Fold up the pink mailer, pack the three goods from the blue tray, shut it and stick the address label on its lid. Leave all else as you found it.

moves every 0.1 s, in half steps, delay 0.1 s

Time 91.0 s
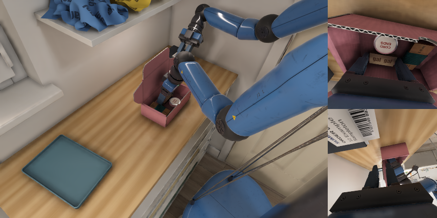C547 R525637458459566438583500444024e599583433 L509665423476596517444500417075e551603338

L500456500
L498412496500502500460
L492404482503508503460
L484418461507516504460
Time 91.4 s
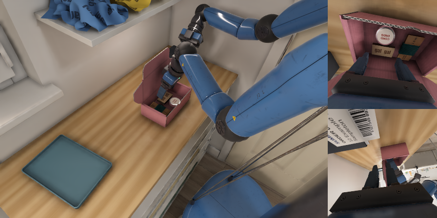C547 R525637458459566438583500444024e599583433 L509653422476595518443500418075e551603338

L472446430513530507500
L462470405517542511460
L458480393520546513467
L458480393520548513500
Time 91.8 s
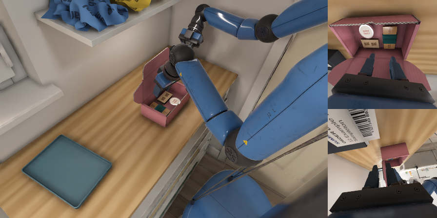C547 R525637458459566438583500444024e599583433 L501641403477590537421505439035e557608316

L458482396520550513500
L458482404520552513500
L456486427520556511500
L453490454519560506500
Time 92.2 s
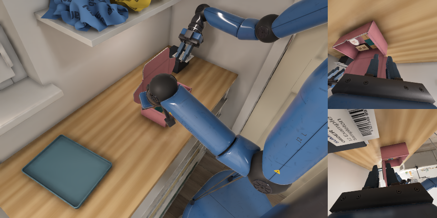C547 R525636458459566438583500444024e599583433 L491637382489580558403504476024e565608308

L451492476517564502500
L451494488516564501500
L452494493516564501500
L453494500514564499500
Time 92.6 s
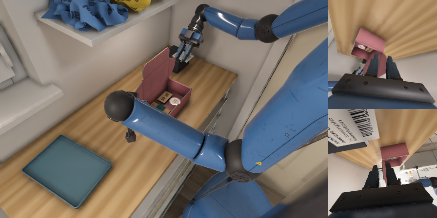C547 R525637458459566438583500444024e599583433 L480636378520572567403503525024e544606315

L460498520513556501500
L469504537510546501500
L484504529506526500500
L496500510501508501500
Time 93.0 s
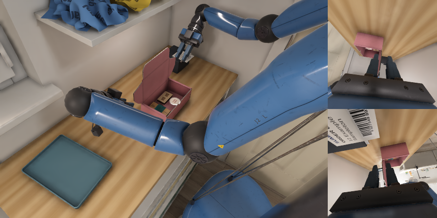C547 R525637458459566438583500444024e599583433 L473636384542566562417500556024e525599322

hold
hold
hold
hold
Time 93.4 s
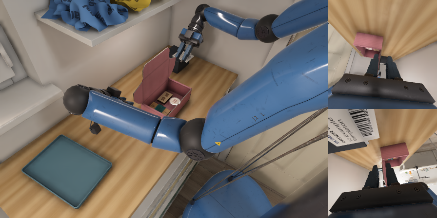C547 R525636458459566438583500444024e599583433 L474636384542567562417499556024e525599322

R479502481500498500500 L516502521499496499500
R463502460 L534504543500492500500
R463500455 L540504554
R470500456 L537502554500498500500
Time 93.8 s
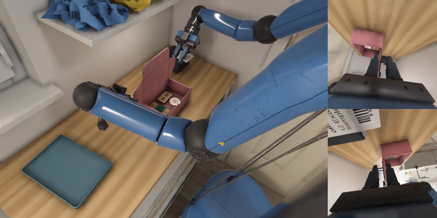C547 R519637451459567437584500445024e596584430 L479637392539567563415500553024e530601323

R473502456 L523502534
R476504458500504500484 L507500510500496500483
R489504471500524500500 L506500497500474500500
R504500484500548500500 L510500493501452499500
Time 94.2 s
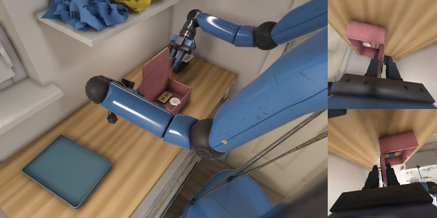C547 R514638443455567441579500439017e598589423 L482638396534567566411500546024e535603322

R511498488500560500500 L514498494503444500500
R511496488501560501500 L515496498501442501500
R508498491501560501500 L514498499500442500500
R504500493499560501500 L508500500500442500500
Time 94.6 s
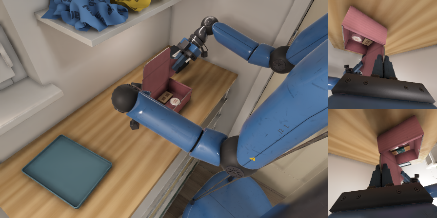C547 R516637441435567464549500413008e611600410 L485637395507567574400500509008e549607316

R500502489500560500500 L507502501500440500500
R500502489500562500500 L510502504500440500500
R500500489500562500500 L510500504500442500500
R501500487500560500500 L511500502500442500500
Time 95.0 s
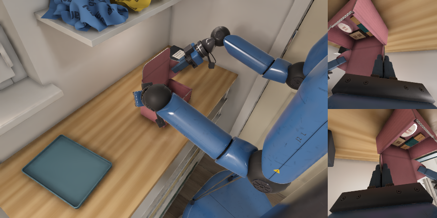C547 R516638438426567501498500400007e626607393 L487637395470567568409500459008e567608305

R500500489500560500500 L510500507500442500500
R495500490500560500500 L509500508500442500500
R493500490500558500500 L507500510500442500500
R494500492500542500500 L505500507500458500500
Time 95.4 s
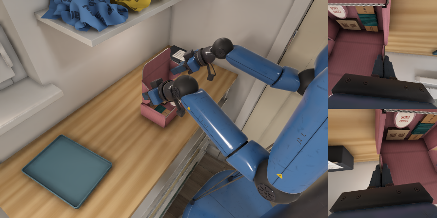C547 R516637436434567534454500411007e629607388 L490637397443567548435500424007e566607302

hold
R500502503500484500500 L497502497499514499500
R502502507499458499500 L494502495499542499500
R505500510500444500500 L494502492499556499500
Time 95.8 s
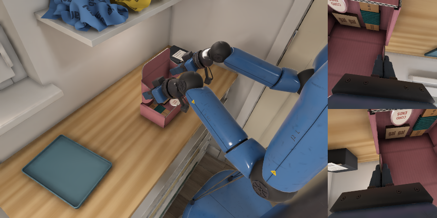C547 R516638436433567532457499410007e629607388 L489637397445567549434500425007e566607302

R505500513500440500513 L493502490500560500513
R505500513500438500500 L490502490500562500500
R506500514500436500500 L488502489500564500500
R515498516500442500500 L491498481500558500500
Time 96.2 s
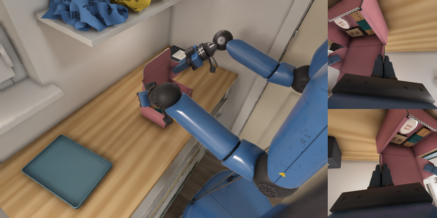C547 R517637439426567494508499400015e625606395 L487638394477567571405500469020e565608307

R533492517500460500500 L496490463500540500500
R547490519501468499516 L501490449500534500516
R546494524501448499500 L498494449500552500500
R529498527500434500500 L487496461500566500500
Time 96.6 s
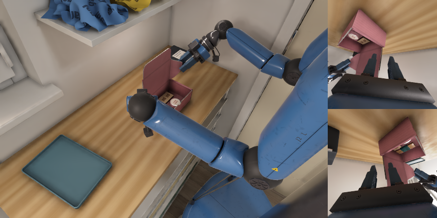C547 R525636443431567474535500406037e623605400 L487636386498567574400500497037e562608309

R497500530500442500500 L471498493500558500500
R470500529499454499500 L462502517497546500500
R464498527499460499500 L461500524497540500500
R467496524501462499500 L464496521500540500500
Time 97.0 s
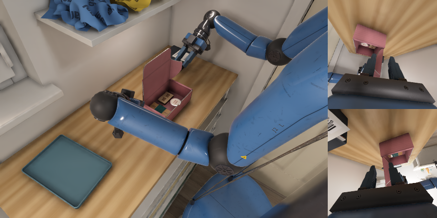C547 R522636450449566445573499432036e605593422 L479636386531567568409500541036e537604319

R473494521503466500500 L470494518500536500500
R485494511500480500500 L483494509499520501500
R497498503500494500500
hold
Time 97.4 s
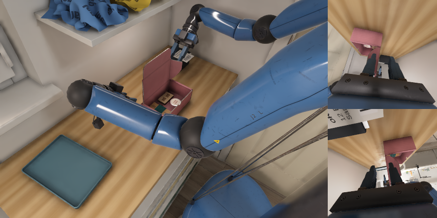C547 R518635453459566438583500445036e596583431 L475635388542567562417500556036e525599323

R503500497 L501498499
R500500494 L501498501500500500500
R498498482501504499500 L506498511500504500500
R497494468500506500500 L512494522500506500500
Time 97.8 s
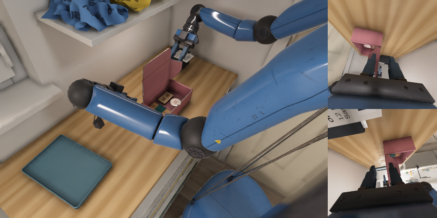C547 R518635452458567438583500444036e596583431 L476635388542567562417500556036e526599323

R497492465 L518492522500504500500
R495492470500502500500 L523490516
R495494473 L526494513
R498498473 L525498512
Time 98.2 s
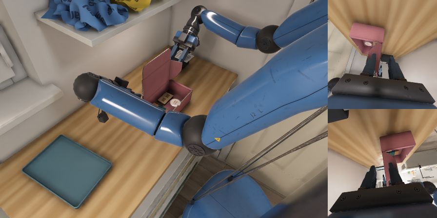C547 R517634444457567440581500442036e599590423 L480633393543567560419500558036e528600325

R495498473 L523500513
R492500473 L523500516
R489500474 L522500518
R485500475 L519500520
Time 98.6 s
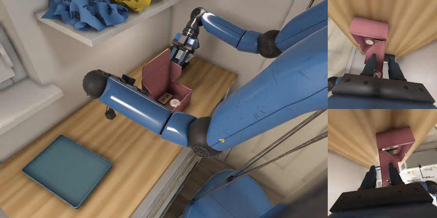C547 R516633438457567440581500442036e600592420 L485633396543567560419500558036e531601325

R478500477 L514500526
R477500481500500500471 L511500529500500500471
R484500485 L508500521
R493498490 L507500510
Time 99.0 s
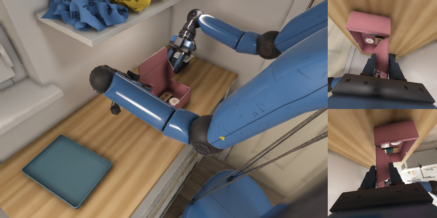C547 R511633434457567440581500442037e598591419 L488633402543567560419500559037e531601327

R500498494503500506500 L504500501504500504500
R503500494508500512500 L504500498509500511500
R511502491515500522500 L512502492516500521500
R519504485522500532497 L521504486522500532497
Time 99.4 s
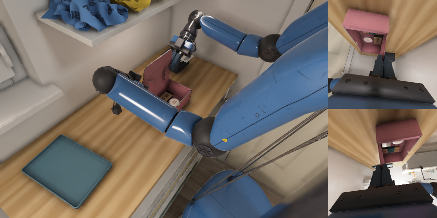C547 R512634434451566444581511442006e603595415 L488633401537566565419489558006e536603324

R527510479530500544500 L529510480530500544500
R530516476536500552500 L533516479537500554500
R530522476539502555500 L533522479539498555500
R529526478539502555500 L529526480540498554500
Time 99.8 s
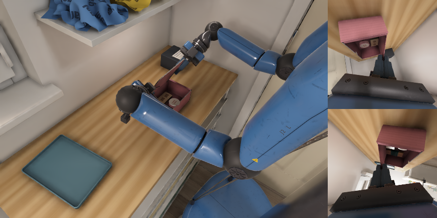C547 R518636430431558458571548449005e616603404 L494636397517559579430451552005e551607315

R523528481536502552509 L523528484537500551509
R518526487532502545500 L518526489533498544500
R510518493518502528500 L510518495519498526500
hold
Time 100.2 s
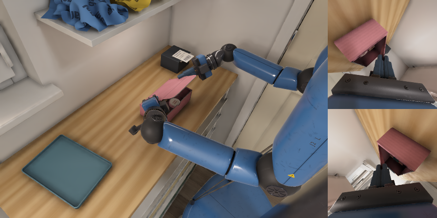C547 R523641426413539471548581466005e632607391 L499641393500539592453419534005e569607306

L500502500500498500500
hold
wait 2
R499502499500500500490 L500500500500500500511
hold
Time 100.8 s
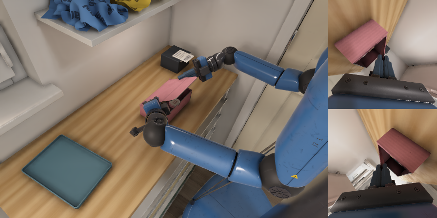C547 R523641426412538472546582466005e633608390 L499641393499538592454418533006e571607305

L501498501
hold
hold
hold
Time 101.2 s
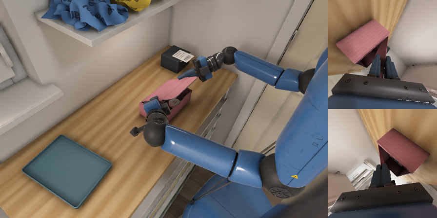C547 R523641426412538472546582466004e633608390 L499641393499538592454418534017e571607305

L494498495
L473498470
L458486451497498500540
L479446458486494495540
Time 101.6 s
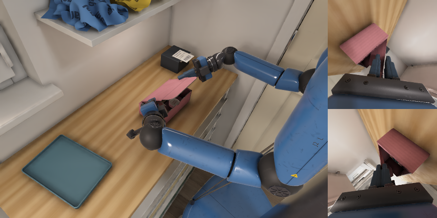C547 R523641426412538472546582467004e633608390 L494640387498539592453418534017e570607306

R500504500499498499500 L511410483473488491540
L542412517463482490540
L560432547456478489538
L565460565457476488500
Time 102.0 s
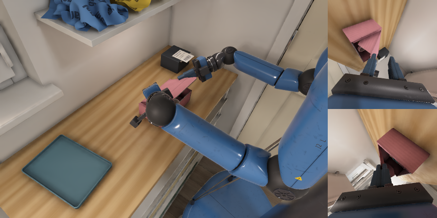C547 R523641426412538471546582467004e633608390 L502622390491563577443433548050e572607303

L562484571461478489500
L565492577459478489500
L573492583454476488500
L564506573459478489500
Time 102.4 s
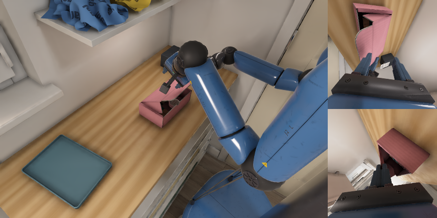C547 R522641426412538471547582467004e633608390 L517619407486585551429455554060e558608315

L543528551464484489500
L526544522468492487500
L518546501471496487500
L510550493473496488500
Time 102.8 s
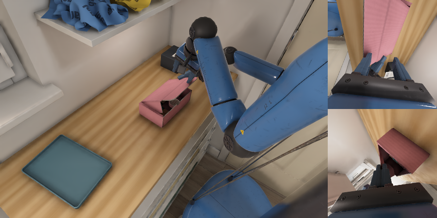C547 R523641426412538471546582467004e633608390 L524626413489595529422474556059e555606328

L504556496473496491500
L496556504473498491500
L488552513473500491500
L484540515492498506497
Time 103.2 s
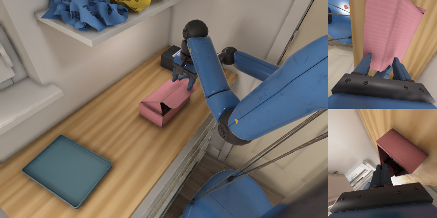C547 R523642426412539472546583468005e633608390 L524638413497600504419495558061e551602339

L483524512517498529500
L486514509530500541500
L488508508531500543475
R501498496 L489506506524500530500
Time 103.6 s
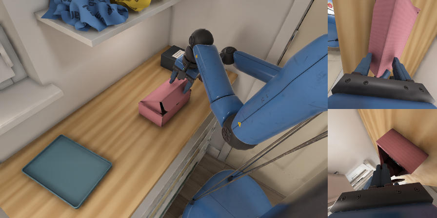C547 R522641426412539472546582468004e633608390 L521641415473594519423467555045e556606329

hold
hold
hold
hold
